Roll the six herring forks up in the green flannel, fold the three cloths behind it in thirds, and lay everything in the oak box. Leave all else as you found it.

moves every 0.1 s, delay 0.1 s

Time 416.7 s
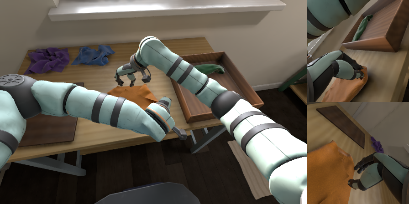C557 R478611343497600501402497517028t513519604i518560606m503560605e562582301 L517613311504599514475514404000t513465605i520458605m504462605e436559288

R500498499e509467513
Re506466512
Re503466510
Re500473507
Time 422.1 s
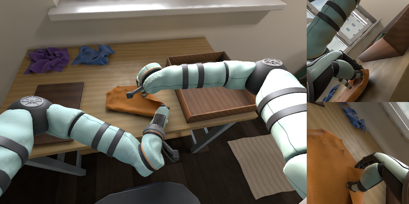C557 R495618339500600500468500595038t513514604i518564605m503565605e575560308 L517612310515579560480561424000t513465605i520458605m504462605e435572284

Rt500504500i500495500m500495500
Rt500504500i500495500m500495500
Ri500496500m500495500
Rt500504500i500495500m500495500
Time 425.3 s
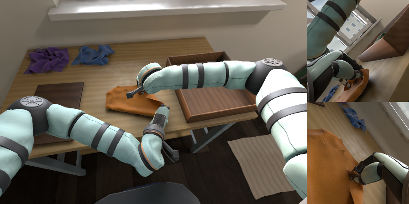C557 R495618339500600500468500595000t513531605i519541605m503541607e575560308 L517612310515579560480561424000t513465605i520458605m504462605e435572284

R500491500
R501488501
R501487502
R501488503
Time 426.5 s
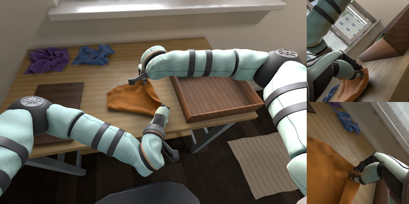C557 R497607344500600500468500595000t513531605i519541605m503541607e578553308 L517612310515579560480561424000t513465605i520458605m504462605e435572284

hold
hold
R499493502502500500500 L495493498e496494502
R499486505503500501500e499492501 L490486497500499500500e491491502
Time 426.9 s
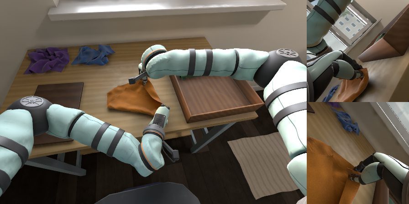C557 R497607344500600500468500595000t513531605i519541605m503541607e578553308 L517611310515579559480561424000t513465605i520458605m504462605e435572284

R498479508505500502500 L485478497500498500500e485491500
R498475511506500502500 L481473497500498500500e481490499
R499474511506500502500 L479472496500498500500e480490499
R499474511506500502500 L479473497501497500500e480490499
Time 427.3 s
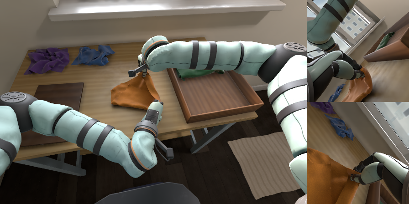C557 R496598349497600508469492595000t513531605i519541605m503541607e578549309 L510602310514579560482561423000t513465605i520458605m504462605e429569284

R500475510506501502500 L478474499501497500500e480489498
R501476508505501502500 L478474500500496500500e479487498
R502477507505500501500 L477475502499496500500
R503478507505501501500 L476475505499496500500
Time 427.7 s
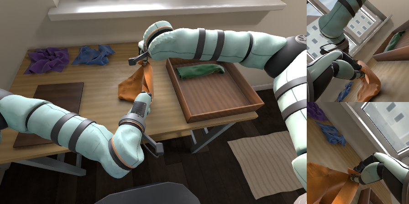C557 R497588354495599516470483594000t513531605i519541605m503541607e579545308 L500591309511579560485561422000t513465605i520458605m504462605e421564283

R503478507504501501500 L475476507498496500500
R504478507504501501500 L474477509498496501500e476475494
R504480506504502501500 L475478511498496501500e477472493
R504481505504502501500 L476478512498496500500e478474491
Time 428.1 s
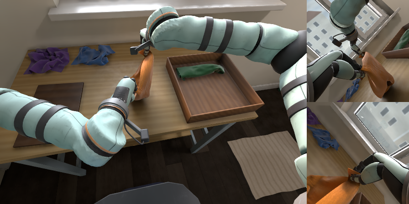C557 R498579358493597522471477593000t513531605i519541605m503541606e581542308 L489581313508581558489558420000t513465605i520458605m504462605e410556281

R504481504504501501500 L477478512498496500500
R503481503504501501500 L477479513498496501500
R502482503504501501500 L477480515498496501500
R502483503504500501500 L478480516498496500500
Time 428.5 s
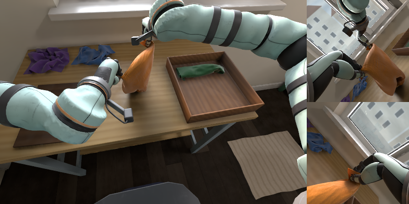C557 R500571360492596528474471592000t513531605i519541605m503541606e582539308 L478573320504583555494556417000t513465605i520458605m504462605e401545276

R502483502504500501500 L478481518498496500500
R502483502504501501500 L478482520498496500500e488483488
R502484502504501501500 L479482522498496500500
R502485501504500501500 L480482523498496500500
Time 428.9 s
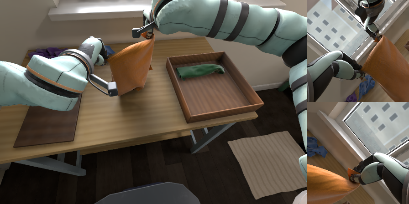C557 R500564362491594533475465590000t513531605i519541605m503541606e583536307 L468565329501585553499553415000t513465605i520458605m504462605e395538271

R502486501504500501500 L482483523499497500500
R501486501505500501500 L484484524499497500500
R500486500505500501500 L485485525498496500500
R500486500504500502500 L486485526498497500500
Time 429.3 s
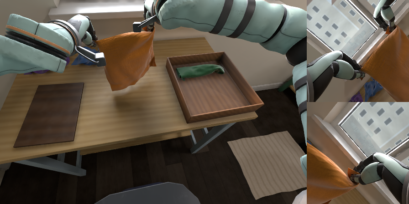C557 R501559363490591540476459588000t513531605i519540605m503541606e584535307 L460559340498587550503550413000t513465605i520458605m504462605e392533268

R501486500503500502500 L488486528499497500500
R501487500503500501500 L489487528499497500500e509494507
R500490500503500500500 L492490523499498500500e507497506
R500493499503500500500 L494493516e507500506
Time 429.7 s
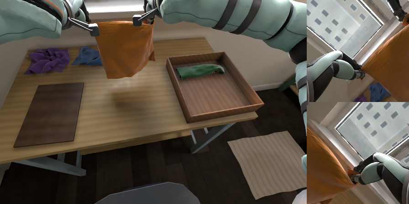C557 R501553364488589544476455586000t513531605i519540605m503540606e584534306 L455553352496588547507547412000t513465605i520458605m504462605e395530270

L497495508500499501500
R501497498
hold
hold
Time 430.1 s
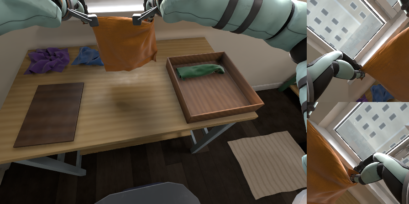C557 R501552364488588546476453585000t513531605i519540605m503540606e584533306 L454552355495588546508547412000t513465605i520458605m504462605e396530271

R500499499 L500499499
hold
hold
hold
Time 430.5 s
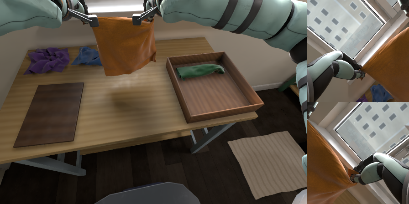C557 R500552364488588546476453585000t513531605i519540605m503540606e584533306 L454552355495588547508547412000t513465605i520458605m504462605e396530271

hold
hold
hold
hold
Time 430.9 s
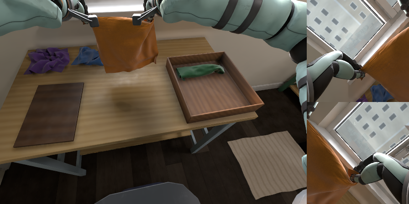C557 R500552364488588546476453585000t513531605i519540605m503540606e584533306 L454552355495588547508547412000t513465605i520458605m504462605e396530271

hold
hold
hold
hold
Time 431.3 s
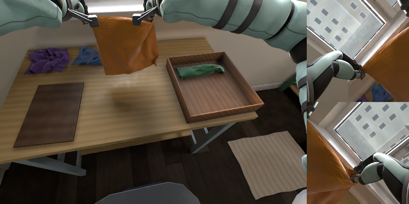C557 R500552364488588546476453585000t513531605i519540605m503540606e584533306 L454552355495588547508547412000t513465605i520458605m504462605e396530271

hold
hold
hold
hold
hold
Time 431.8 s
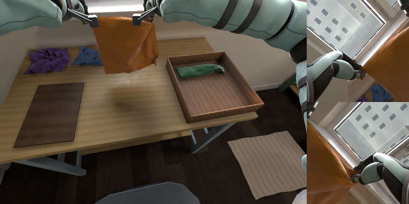C557 R500552364488588546476453585000t513531605i519540605m503540606e584533306 L454552355495588547508547412000t513465605i520458605m504462605e396530271

hold
hold
hold
hold
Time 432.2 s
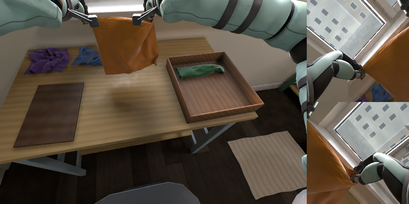C557 R500552364488588546476453585000t513531605i519540605m503540606e584533306 L454552355495588547508547412000t513465605i520458605m504462605e396530271

hold
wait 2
R499499509 L498499509
R497501521 L496501520
R495505528e486505505 L495505527
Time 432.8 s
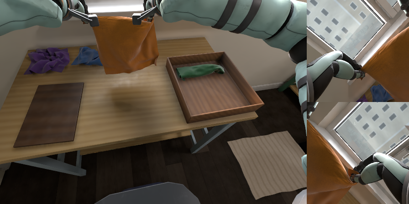C557 R500552366488588546477453585000t513531605i519540605m503540606e583534307 L454552357495588547508547412000t513465605i520458605m504462605e397530272

R495509528e485506505 L494508528
R497511518 L496511519
R499513506500500500500 L498513506
R501516497499500500500 L500516497500500499500
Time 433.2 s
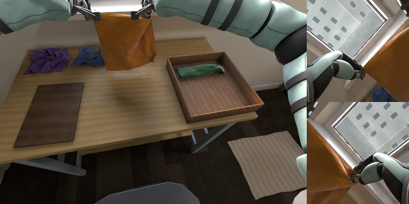C557 R498557376488588545476453585000t513531605i519540605m503540606e579536308 L452557368495589546508546412000t513465605i520458605m504462605e401534275

R501518492499500500500 L501519492499500499500
R502519489499500500500 L502519489498500500500
R503518486498500500500 L503517486498500500500
R504516482498500499500 L503516481498500500500
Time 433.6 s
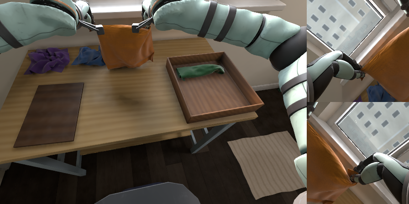C557 R499565374488589544477455586000t513531605i519540605m503540606e580540308 L452565366496589545508545411000t513465605i520458605m504462605e400538275

R504514478498500499500 L503514478e494504496
R504514476e508504498 L504514477498500500500
R504514476498500500500 L505514476
R504515476497500499500 L504515476498500500500
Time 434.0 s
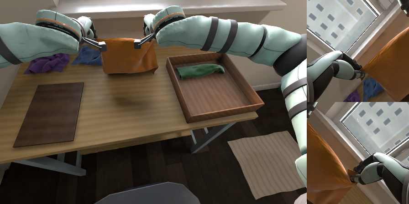C557 R500572365489590542476457587000t513531605i519540605m503540606e584543307 L454572357496590543508543410000t513465605i520458605m504462605e397540273

R505517477 L504516477497500500500
R505517477498500499500 L504517477497500500500
R504518477497500499500 L504518477497500499500
R504518477497500499500 L504519477497500499500
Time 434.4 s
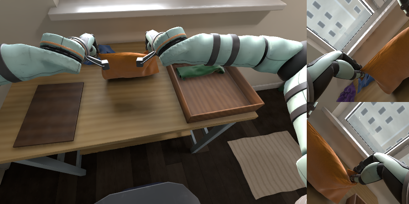C557 R502580355490592539476460588000t514531605i519540605m503540606e587546306 L455580347496592540508540409000t513465605i520458605m504462605e394543270

R504519476497500499500 L504519476497500500500
R504519476497500499500 L504519476497500500500e498507498
R505519476497500500500e503508498 L504519476497500500500
R505519476497500500500 L504518476497500500500
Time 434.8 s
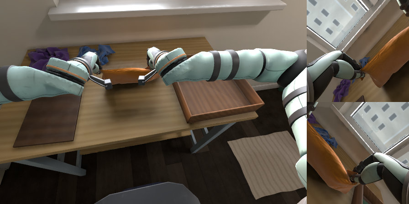C557 R504589345491593535475464590000t514531605i519540605m503540606e589551305 L457589337497593536508536407000t513465605i520458605m504462605e392547269

R505518476497500499500 L504518476496500500500
R504517476496500499500 L504517477496500500500
R504516477496500499500 L504516477497500499500
R504516477497500498500 L504516477497500499500
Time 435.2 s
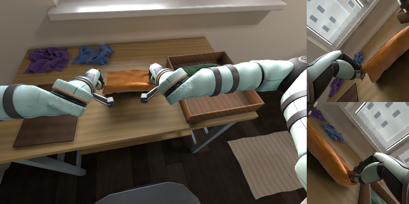C557 R506597335491595530475468592000t514531605i519541605m503540606e590555304 L459598327497595531508531405000t513465605i520458606m504462605e392552268

R504516477497500498500 L504516477496500500500
R504516478496500499500 L504515478496500500500
R504514479496500499500e500507498 L505514478496500500500e502508499
R504513479496500499500e500506498 L505514478496500500500e502507500
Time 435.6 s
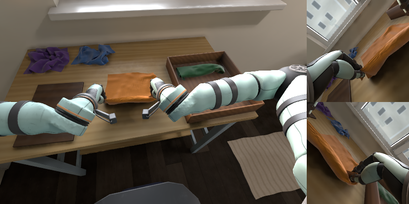C557 R508605325493596526475474593000t514531605i519541605m503541606e590561303 L461605317498596527509527404000t513465605i520458606m504462605e391557266

R504512479496500499500e500508498 L503512479496500500500
R504510480497500499500 L503510481496500499500
R503508481498500499500 L503508482
R503507482498500499500 L503507482498500500500
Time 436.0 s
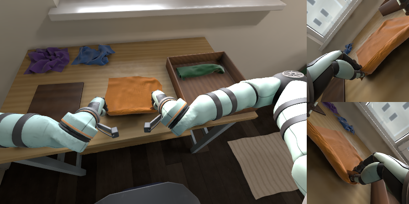C557 R509611316495598521475479594000t514531605i519541605m503541607e590564302 L462611308498598521509521403000t513465605i520458606m504462605e392561266

R503506484497500499500 L503506484497500500500
R502503487 L503503487
R502502491499500500500 L502501491
R501500495 L501500495
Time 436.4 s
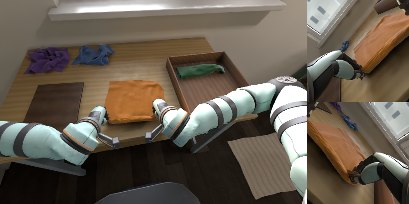C557 R510614310496598517474482595000t514531605i519541605m503541607e590568301 L464614301499598518509518402000t513465605i520458606m504462605e392565265

hold
hold
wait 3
L501499499
hold
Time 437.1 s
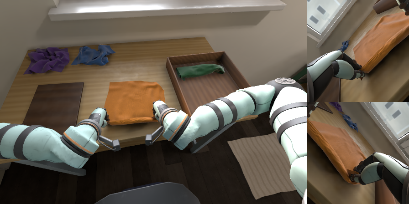C557 R510615309495598517474482595000t514531605i519541605m503541607e590569301 L464615300498598518509518402000t513465605i520458606m504462605e393566265

hold
hold
R500500498499500500500 L500499498
R501501497497500499500 L500500498
R501502497496500499500 L501501497
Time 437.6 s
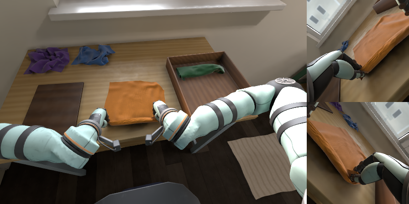C557 R511615308496599516474484595000t514531605i519541605m503541607e590569301 L464615300498598518509518402000t513465605i520458606m504462605e393566265

R501502497496500499500 L501501497
R501501496497500499500 L501501497
R501500496m501494496
Rt500512496i498494497m500497497 L500500498
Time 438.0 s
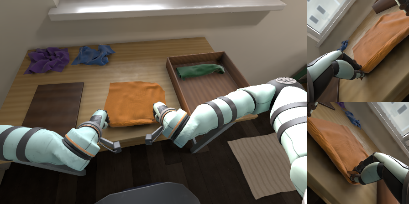C557 R511616307497599511474489596000t514531605i519541605m503541607e590568301 L464616299498598518509518402000t513465605i520458606m504462605e393567265

R502499497t499506498i499500499m500501498
R502499497t499498499i500508500m500509499
R502499498t499501499i499504500m500505499 L500499498
R502499498t498494500i499509500m500510500
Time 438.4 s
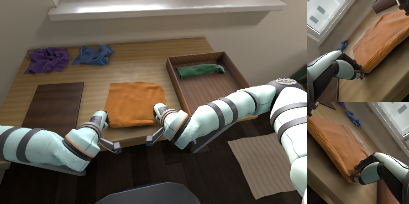C557 R512617306497599511474489596001t514532604i519546605m503545605e590569300 L464617299498598518509518402000t513465605i520458606m504462605e393567265

R502499497t498496500i499504500m500503500
R502499498t498489500i500508500m500508500
R502498498t499495500i500502500m500502500 L501499499
R502498498t500493500i500506500m500507500e501495501
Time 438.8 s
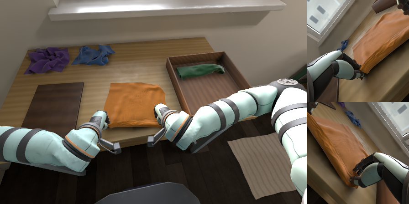C557 R512617306497599511474489596014t512526604i518553605m503552605e591569300 L464617299498598518509518402000t513465605i520458606m504462605e393567265

R503498498499499500500t501498500i500503500m500503500
R504496498499497499500t501496500i500505500m500505500
R505493497499493499500t500498500
R505490497498488500500t500497500i500504500m500504500
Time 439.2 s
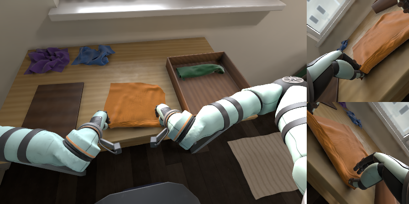C557 R514616305498600509471490595023t513521604i518557605m503557605e593567300 L464617299498598518509518402000t513465605i520458606m504462605e393568265

R506488498497485499500
R506488498497483499500t500498500
R505490499498482499500
R503493500499483499500
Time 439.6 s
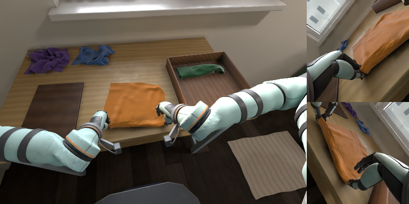C557 R516612305497600505449494586028t513519604i518560605m503560605e601558298 L464617299499598518509518402000t513465605i520458606m504462605e393568265

R502495500499485500500
R501496499499486500500
R501497499500486500500
R501498500500486500500
